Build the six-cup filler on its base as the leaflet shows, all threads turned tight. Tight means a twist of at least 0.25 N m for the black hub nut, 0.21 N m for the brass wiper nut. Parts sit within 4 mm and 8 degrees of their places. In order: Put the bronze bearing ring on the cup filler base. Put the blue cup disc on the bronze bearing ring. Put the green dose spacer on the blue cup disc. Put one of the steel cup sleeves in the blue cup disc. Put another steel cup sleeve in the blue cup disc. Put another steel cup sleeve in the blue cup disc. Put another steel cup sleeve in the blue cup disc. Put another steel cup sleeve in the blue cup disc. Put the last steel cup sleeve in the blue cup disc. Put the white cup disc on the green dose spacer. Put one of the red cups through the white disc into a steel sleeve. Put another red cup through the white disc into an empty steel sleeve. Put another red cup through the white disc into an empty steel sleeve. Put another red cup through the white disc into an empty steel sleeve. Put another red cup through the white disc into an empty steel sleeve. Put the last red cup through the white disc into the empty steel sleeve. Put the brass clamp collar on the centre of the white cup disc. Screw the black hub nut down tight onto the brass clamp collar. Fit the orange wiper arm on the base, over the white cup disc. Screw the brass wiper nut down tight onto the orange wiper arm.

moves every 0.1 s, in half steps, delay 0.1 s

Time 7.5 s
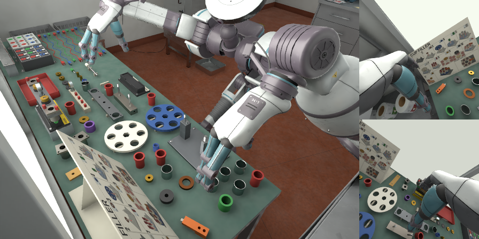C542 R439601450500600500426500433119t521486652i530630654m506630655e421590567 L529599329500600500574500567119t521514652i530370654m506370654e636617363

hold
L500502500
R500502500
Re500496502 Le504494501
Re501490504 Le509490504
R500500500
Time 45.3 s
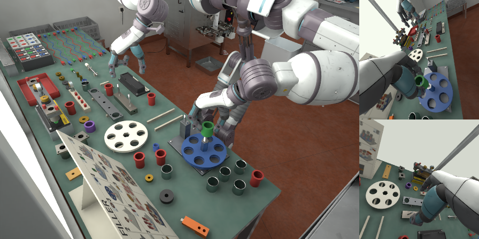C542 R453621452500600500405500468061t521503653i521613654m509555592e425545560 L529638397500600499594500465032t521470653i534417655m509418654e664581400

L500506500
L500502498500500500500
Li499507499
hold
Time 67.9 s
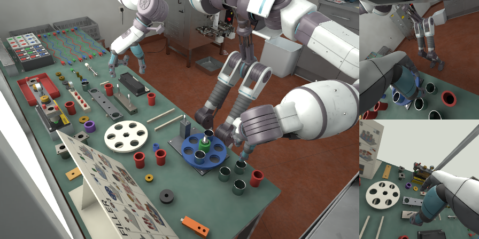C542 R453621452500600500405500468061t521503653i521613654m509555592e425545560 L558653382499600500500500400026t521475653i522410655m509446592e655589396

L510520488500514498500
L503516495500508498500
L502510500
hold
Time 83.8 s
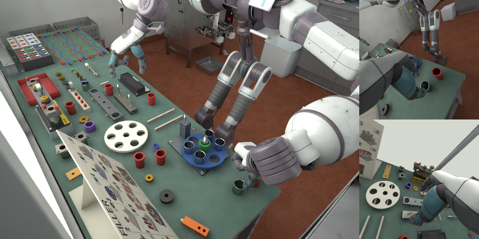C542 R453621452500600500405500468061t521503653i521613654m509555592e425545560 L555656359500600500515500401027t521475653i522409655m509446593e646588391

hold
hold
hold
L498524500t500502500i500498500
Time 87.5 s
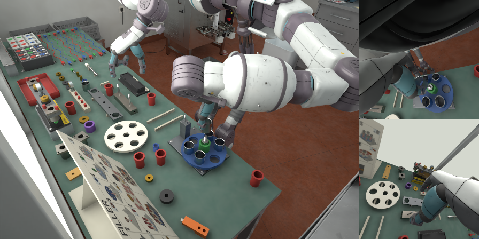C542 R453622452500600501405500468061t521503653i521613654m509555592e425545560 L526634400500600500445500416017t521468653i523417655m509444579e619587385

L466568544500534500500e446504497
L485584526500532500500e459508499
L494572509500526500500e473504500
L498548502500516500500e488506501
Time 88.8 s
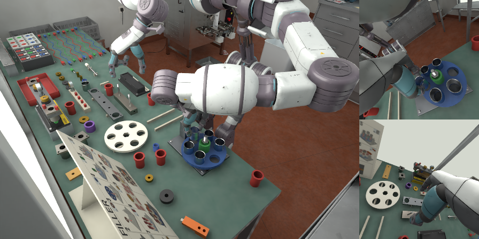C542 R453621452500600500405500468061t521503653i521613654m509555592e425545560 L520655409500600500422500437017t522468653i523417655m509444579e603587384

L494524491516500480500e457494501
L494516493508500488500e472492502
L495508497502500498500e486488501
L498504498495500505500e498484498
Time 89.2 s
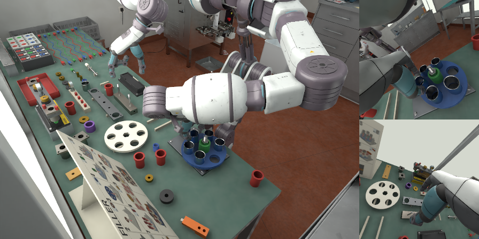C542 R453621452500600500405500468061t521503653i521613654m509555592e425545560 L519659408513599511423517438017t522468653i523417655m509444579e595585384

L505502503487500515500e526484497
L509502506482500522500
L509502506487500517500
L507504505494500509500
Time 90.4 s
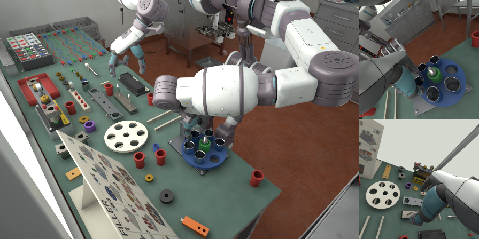C542 R453621452500600500405500468061t521503653i521613654m509555592e425545560 L520659409499600500422499437017t522468653i523417655m509444579e603582383

L500486500
hold
hold
L496502499509500486500e469500500
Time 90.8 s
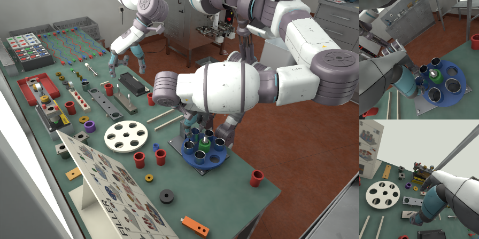C542 R453621452500600500405500468061t521503653i521613654m509555592e425545560 L520656409499600500422499437017t522468653i523417655m509444579e603581383

L492504500517500476500
L489510498516500480500
L493516497510500490500
L495510497502500498500
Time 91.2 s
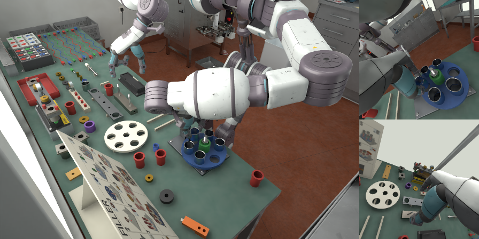C542 R453621452500600500405500468061t521503653i521613654m509555592e425545560 L519657409511599509423515438017t522468653i523417655m509444579e596582384

L497502497495500503500t504477494
L503500503487500515500
L510502508482500522500
L510502508487500517500
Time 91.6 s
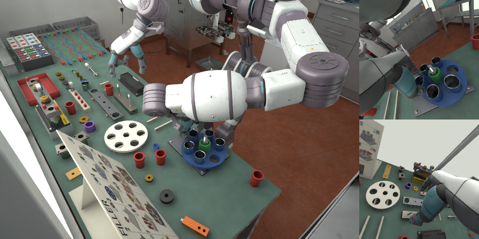C542 R453621452500600500405500468061t521503653i521613654m509555592e425545560 L519659408508599506423510437017t523468653i523417655m509444579e596583384

L507504505493500508500e520494500
L502504502498500502500
hold
hold
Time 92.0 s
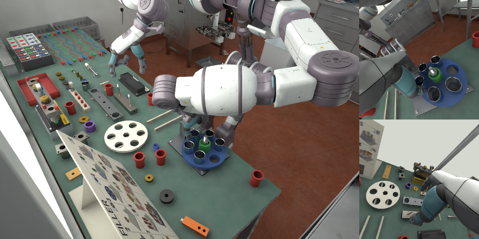C542 R453621452500600500405500468061t521503653i521613654m509555592e425545560 L520659409500600499422500437017t523468653i523417655m509444579e602581383

hold
L500490500
L500484500
L500480500
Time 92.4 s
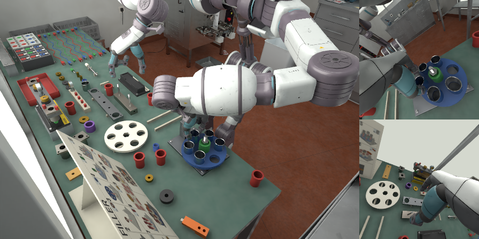C542 R453621452500600500405500468061t521503653i521613654m509555592e425545560 L520659409500600500422500437017t523468653i523417655m509444579e602581383

L500480500
L500486500
hold
hold
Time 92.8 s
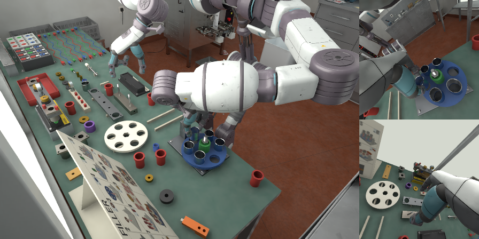C542 R453621452500600500405500468061t521503653i521613654m509555592e425545560 L520655409500600500422500437017t523468653i523417655m509444579e602580383

L505506503488500511500e522490499
L509512506480500521500
L509512506484500520500
L507510505490500512500
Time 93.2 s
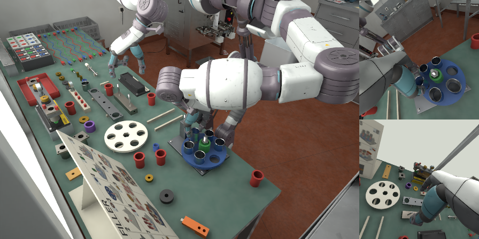C542 R453622452500600500405500468061t521503653i521613654m509555592e425545560 L520657409493599492423489437017t523468653i523417655m509444579e607579383

L505508505498500502500
L503506503505500495500
L497504497511500485500
L490504492516500480500
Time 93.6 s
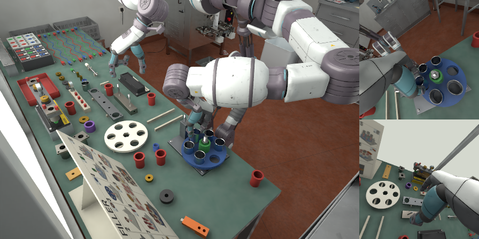C542 R453621452500600500405500468061t521503653i521613654m509555592e425545560 L521658410489599490423485438017t523468653i523417655m509444579e609580383

L491506494515500483500
L495506495
L498502498502500498500
L500502500
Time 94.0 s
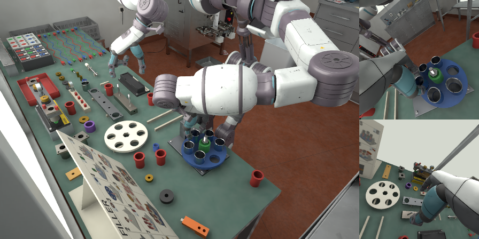C542 R453621452500600500405500468061t521503653i521613654m509555592e425545560 L520659409500600499422499437017t523468653i523417655m509444579e602582383

hold
hold
L500494500
L500486500
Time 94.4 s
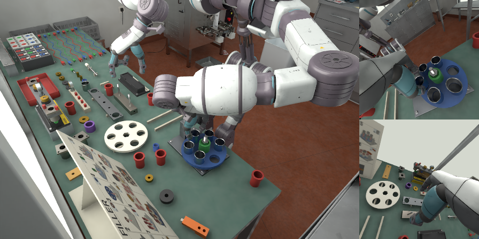C542 R453621452500600500405500468061t521503653i521613654m509555592e425545560 L520659409500600499422500437017t523468653i523417655m509444579e602582383

L500480500e500486500
L500478500t502477493
L500486500
hold
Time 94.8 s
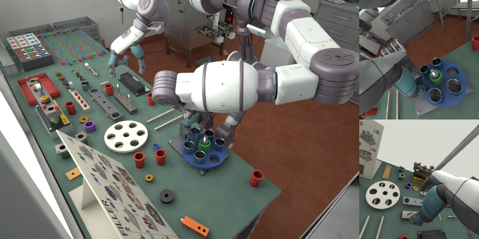C542 R453621452500600500405500468061t521503653i521613654m509555592e425545560 L520656409500600499422499437017t523468653i523417655m509444579e602579383

hold
hold
L496504499504500491500
L493508497508500482500
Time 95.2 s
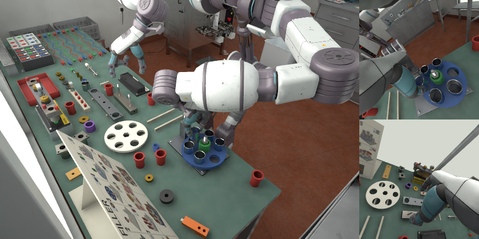C542 R453621452500600500405500468061t521503653i521613654m509555592e425545560 L520656409500600499422499437017t523468653i523417655m509444579e603579383

L489512496508500480500
L489512496508500480500e449496503
L491514498507502484500e456486503
L495512497504502491500e470490502
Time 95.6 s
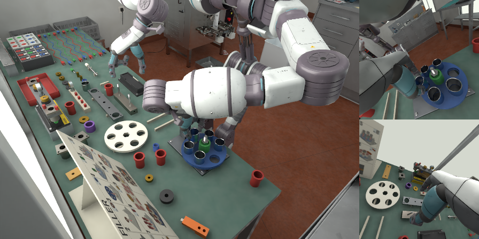C542 R453621452500600500405500468061t521503653i521613654m509555592e425545560 L519658409514599505423514437017t523468653i523417655m509444579e593581384

L497508497500500498500e486494501
L497504497495500505500
L502500500489500515500
L509502506484500522500
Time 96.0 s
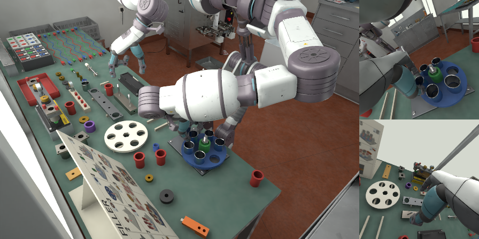C542 R453621452500600500405500468061t521503653i521613654m509555592e425545560 L518660408517598505423517438017t523468653i523417655m509444579e590579384

L510504508485500517500
L507506505492500510500
hold
hold
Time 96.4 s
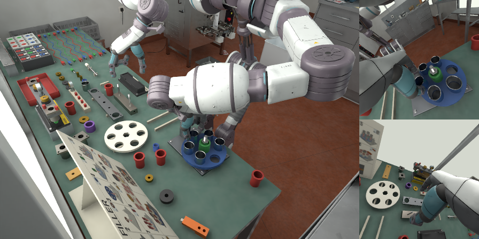C542 R453621453500600500405500468061t521503653i521613654m509555592e425545560 L519660409505600496422501437017t522468653i523417655m509444579e597578383

hold
hold
L500490502
L500482502
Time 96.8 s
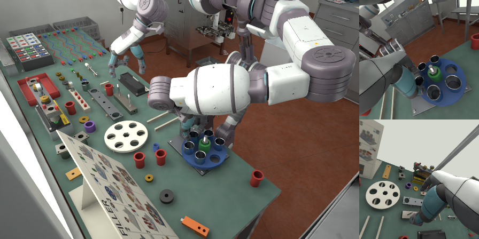C542 R453621452500600500405500468061t521503653i521613654m509555592e425545560 L519661409505600496422501437017t522468653i523417655m509444579e597578383

L500478500
L500482500e500486500
L500488500
hold
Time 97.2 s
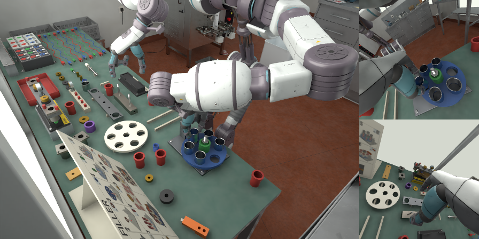C542 R453621452500600500405500468061t521503653i521613654m509555592e425545560 L519657409505600496422501437017t522468653i523417655m509444579e598576383

hold
hold
L500468498500490500500
L503432495500478500500
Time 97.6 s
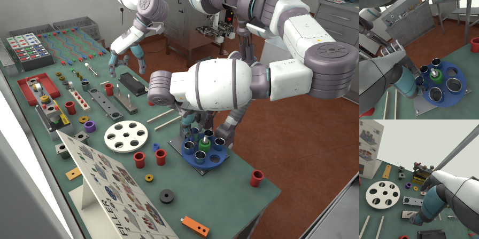C542 R453621452500600500405500468061t521503653i521613654m509555592e425545560 L519656409505600496423502436017t522468653i523417655m509444579e598576383

L511410483500470500500e541468500
L522410471502464500500e551468501
L539434445502462500500e570478503
L553468423500462500500e579494506
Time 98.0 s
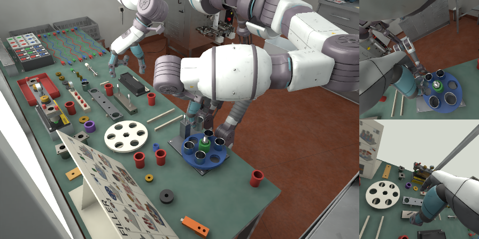C542 R453621452500600500405500468061t521503653i521613654m509555592e425545560 L523637404506600498440501420017t522468653i523417655m509444579e606570383

L560510416500462500500e575512507
L558536416500462500500e573516509
L556552419500462500500e561518509
L555556423500462500500e553520509
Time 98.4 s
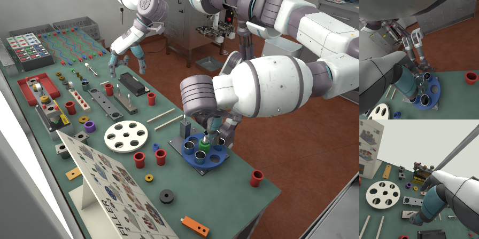C542 R453622452500600500405500468061t521503653i521613654m509555592e425545560 L535640386506600500466502406017t522468653i523417655m509444579e622571385

L556558425498462500500e549520510
L556562425498462498500e545520511
L552558426498462500500e539516510
L551562432498464500500e530516508
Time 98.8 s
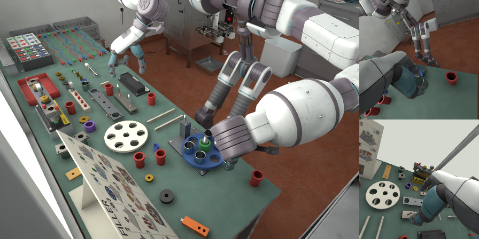C542 R453621452500600500405500468061t521503653i521613654m509555592e425545560 L547653370506600502494502400017t522468653i523417655m509444579e633575387

L539554445498470500500
L528544459498476500500
L514534481
L503522495498496500500
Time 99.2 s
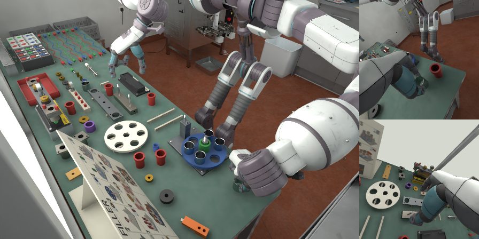C542 R453621452500600500405500468061t521503653i521613654m509555592e425545560 L555665359506600503515502401017t522468653i523417655m509444579e638579388

L498514500
L500508500
L500504500
hold
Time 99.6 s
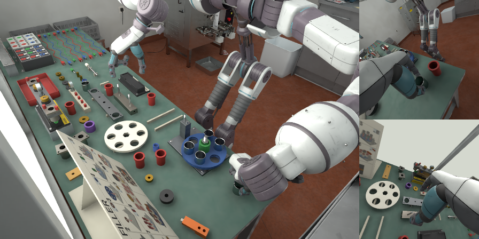C542 R453621452500600500405500468061t521503653i521613654m509555592e425545560 L555667359506600502516502401017t522468653i523417655m509444579e638580388

hold
hold
Lt501488497i501512497
Lt500499500i500501500
Lt500501500i500499500
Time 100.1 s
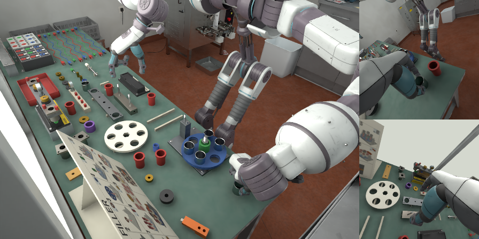C542 R453621452500600500405500468061t521503653i521613654m509555592e425545560 L555667359506600502516501401017t522468653i523417655m509444579e638580388

hold
Lt500501500i500499500
hold
Lt500505500i499496500m500500501
Lt500508500i499492500m500501506
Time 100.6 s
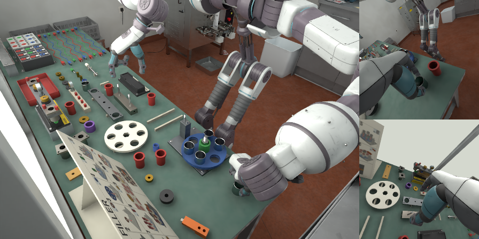C542 R453621452500600500405500468061t521503653i521613654m509555592e425545560 L554667359506600502516501401021t522471653i523414655m509444579e638580388

Lt500506500i499494500m500500507
Lm500500507
Lm500500507
Lm500501506
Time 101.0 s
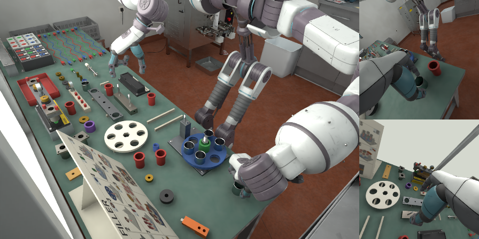C542 R453621452500600500405500468061t521503653i521613654m509555592e425545560 L554667359506600502516501401030t522477653i522407655m509445587e638580388

Lm500501505
hold
hold
L500476500
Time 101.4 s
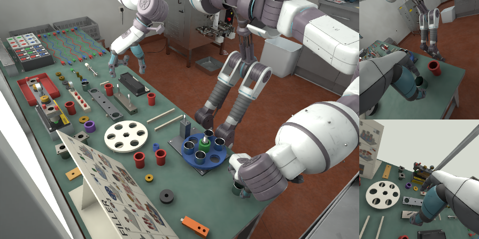C542 R453621452500600500405500468061t521503653i521613654m509555592e425545560 L554667359506600502516501401030t522477653i522407655m509446592e638580388

L500452500
L502444502499500504500
L505454505496500509500
L505474503496500509500
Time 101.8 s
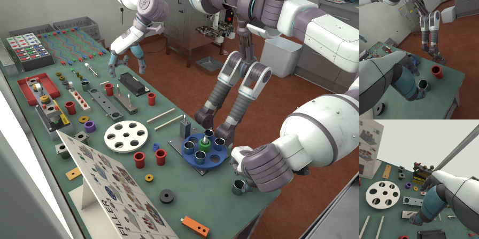C542 R453621452500600500405500468061t521503653i521613654m509555592e425545560 L555658359503600501516501401030t522477653i522407655m509446593e640578389

hold
L500504500
L500506498
L500504500
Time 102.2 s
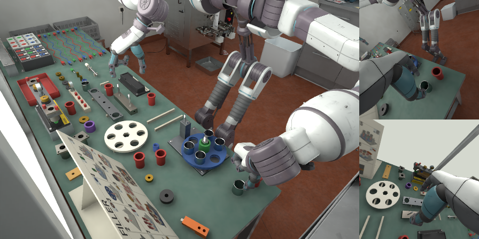C542 R453621452500600500405500468061t521503653i521613654m509555592e425545560 L555656359500600500516500401030t522477653i522407655m509446593e644577390

hold
hold
hold
L498524500
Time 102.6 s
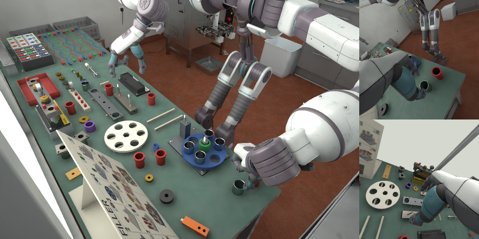C542 R453621452500600500405500468061t521503653i521613654m509555592e425545560 L555657359500600500516500401030t522477653i522407655m509446593e644578390

L497546503e487504495
L497546503
L498530498
L500520500
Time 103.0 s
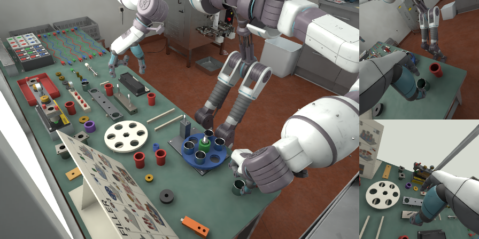C542 R453621452500600500405500468061t521503653i521613654m509555592e425545560 L554665360501600500516500401030t522477653i522407655m509446593e642578390

L500512502
L500506502
hold
hold
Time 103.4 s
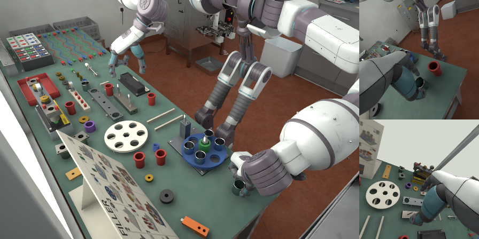C542 R453621452500600500405500468061t521503653i521613654m509555592e425545560 L554667360500600500516500401030t522477653i522407655m509446593e642579389

Lt499499500i500503500
Lt499495500i500506500
hold
Lt500496500i501506500
Lt500496500i501506500
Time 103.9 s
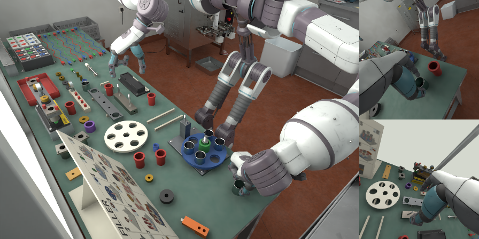C542 R453621452500600500405500468061t521503653i521613654m509555592e425545560 L554667360500600500516500401024t521473653i522413655m509446593e642579389

Li501506500
Lt500496500i500506500
Li500505499
Lt501487497i502513496m500500497
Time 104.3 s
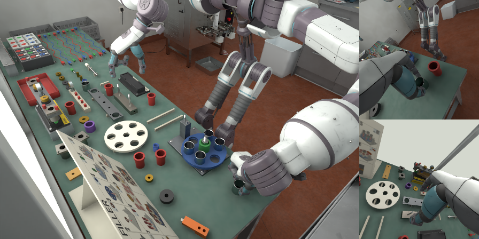C542 R453621452500600500405500468061t521503653i521613654m509555592e425545560 L554667360500600500516500401020t521472653i523417655m509446593e642579389

L500502500t502478494i503521493m500501496
L500498500500504500500t502476494i503521493
L497480505500516500500t503476494i504523493m500500496
L492464510500530500500m500500496
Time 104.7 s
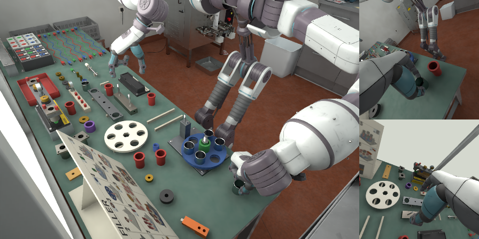C542 R453621452500600500405500468061t521503653i521613654m509555592e425545560 L555667360500600500513500401017t521470653i523419655m509447589e642579389

L486460519500536500500m500500496
L482464528500538500500m500500496
L478470533500538500500e474486491
L477474536500538498500m500500496
